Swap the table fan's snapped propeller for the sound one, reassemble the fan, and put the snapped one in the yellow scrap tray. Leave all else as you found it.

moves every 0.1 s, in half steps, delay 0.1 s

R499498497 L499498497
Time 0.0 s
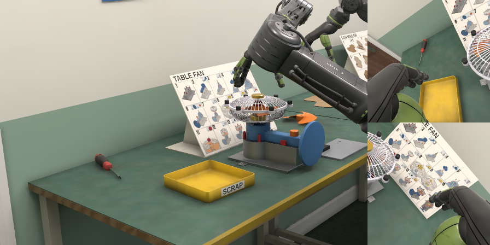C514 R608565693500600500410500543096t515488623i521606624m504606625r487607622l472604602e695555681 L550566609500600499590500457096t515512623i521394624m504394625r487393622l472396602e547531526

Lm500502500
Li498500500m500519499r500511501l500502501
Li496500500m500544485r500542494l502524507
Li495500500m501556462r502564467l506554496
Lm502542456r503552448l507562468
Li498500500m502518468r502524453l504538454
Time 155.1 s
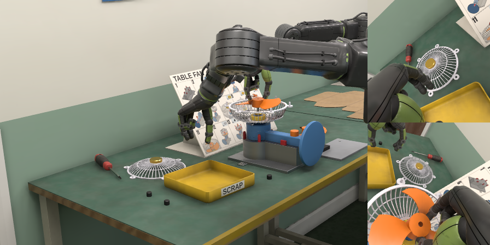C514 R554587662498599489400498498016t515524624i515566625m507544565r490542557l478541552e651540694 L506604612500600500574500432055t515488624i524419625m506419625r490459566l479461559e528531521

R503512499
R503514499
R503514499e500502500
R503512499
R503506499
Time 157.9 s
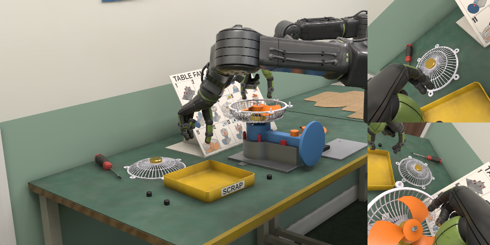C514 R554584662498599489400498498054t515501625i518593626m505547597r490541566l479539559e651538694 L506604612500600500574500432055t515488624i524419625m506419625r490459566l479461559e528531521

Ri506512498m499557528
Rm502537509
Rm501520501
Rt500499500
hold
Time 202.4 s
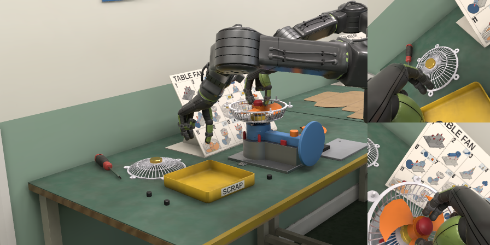C514 R555588659500600500431500573037t515521624i524573625m506573625r490540566l479539559e635529684 L506604612500600500574500432055t515488624i524419625m506419625r490459566l479461559e528531521

R502500501t500505500i500495500m500495500
R502502504
R503502502500502500500i500495500m500495500
Rt500504500i500495500m500495500
R503498499500502500500t500504500i500495500m501500500
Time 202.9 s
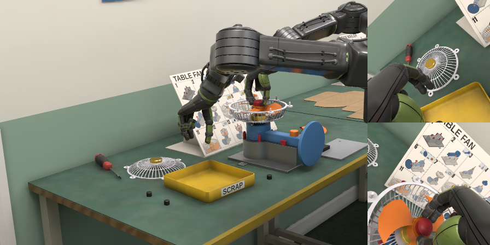C514 R554589660500600500432500573027t515525624i524567625m506568625r490540566l479539559e635529684 L506604612500600500574500432055t515488624i524419625m506419625r490459566l479461559e528531521

R503500499500506500500t500499500i500495500m500501500
R503500499500514500500t500503499i500499499m500498499
R503498499500524500500t501509498i499496499m500494499r500500498l500500499
R503498499500544500500t502516496i499494498m500492498r500500497l500500497
R503498499500558500500t502512498i499495499m500493498l501500497e457500467
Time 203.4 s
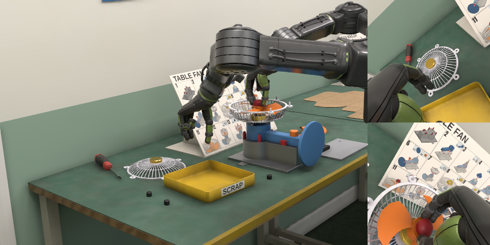C514 R554589660500600500449500586024t513527624i524565625m507568626r490540564l479539558e631529681 L506604612500600500574500432055t515488624i524419625m506419625r490459566l479461559e528531521

R504498498500552500500t504513497i499495499m499491497r500500497
R503498499500540500500t506514496i499494498m499490496r500500497l501501498
R503498499500534500500t508515496i498492498m499490496l500500498
R503498499500532500500r500500497l500500498
R503498499500524500500t511515496l500500498
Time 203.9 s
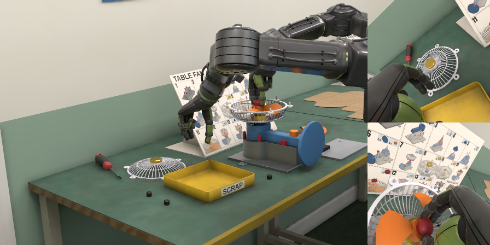C514 R554589659500600500485500599022t509528623i525564625m506568626r491540560l479539555e623530675 L506604612500600500574500432055t515488624i524419625m506419625r490459566l479461559e528531521

R504498500500494500500t512515496m500489496r500500497l500501498
R504498500
hold
Rt512515496r499501499l500501499
hold
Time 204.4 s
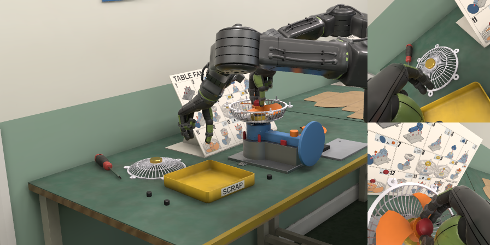C514 R554589659500600500482500598022t510528624i525564625m506567626r490540558l479541552e623531675 L506603612500600500574500432055t515488624i524419625m506419625r490459566l479461559e528531521

Rt510512497i498494498m500492497r500501499 L499498502
R503496499t503504499i499498499m500497499r501500500 L490502513500498500500
Rt500499500i500501500m500501500r501499501l500499501 L476508525
Rt500497500i500503500m500503500 L453516542500494500500
R503492499t501495500i500505500m500505500 L440522557500490500500
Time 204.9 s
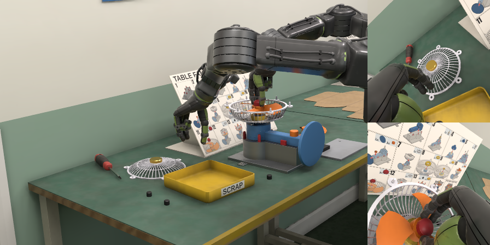C514 R554589659500600500482500598025t510526624i525566625m506569626r491540558l478540552e623530675 L500606618501600500575499434055t515488624i524419625m506419625r490459566l479461559e527532528

R503476502t503489500i500513500m500510499r499499502l500500502 L433526567499482502500e494512595
R505462503t503492500i499511500m500506499r499501505 L429526571501472503500e499518609
R515462514500496500500t503495501i499506500r499501505l501499505 L429520571501474503500e506528609
R527466526500488500500t502499501m501500500r500500503 L428518569502480501500e513542606
R545476549500476500500r500500502l501499504 L436522559502486501500e519548596
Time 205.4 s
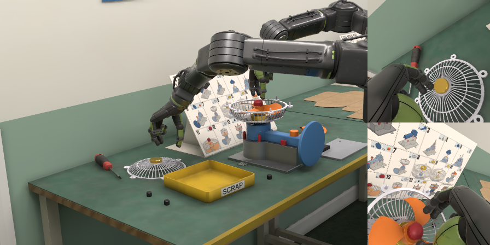C514 R557581662500600500479500598044t514517624i524577625m506577625r490540563l479539557e628526678 L479613637501600500587499450055t515488624i524419625m506419625r490459566l479461559e527538556

R562486568500468500500t501500500r500500502l500500502 L453530542501492503500
R572496581500462500500t501500500r500500502e616500568 L476534525
R576502583498460499500r500500502l500500501e627506561 L495532509501498503500
R578508580498462499500e627518549 L501516498
R579516578500466500500e625528536 L502504497
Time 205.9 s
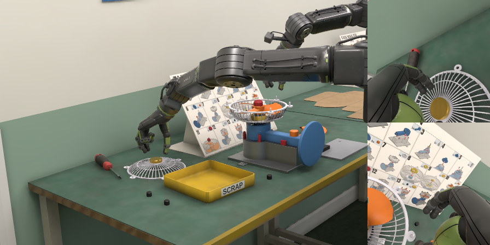C514 R575581684500600500447500585044t515517625i524577625m507577625r490540566l479539559e659527695 L473622643501600500589499454055t515488624i524419625m506419625r490459566l479461559e530547567

R578524580500472500500e621532524
R572524581500476500500e612528512
R569522579500480500500
R563520573500484500500
R547514554500490500500
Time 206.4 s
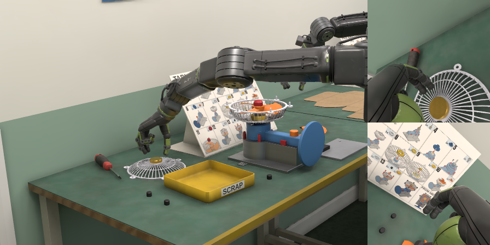C514 R594587706500600500429500571044t515517625i524577625m507577625r490540566l479539560e688535698 L473622643500600500589500454055t515488624i524419625m506419625r490459566l479461559e530547567

R530508535500494500500
R514502516500496500500
R503498502
hold
hold
hold
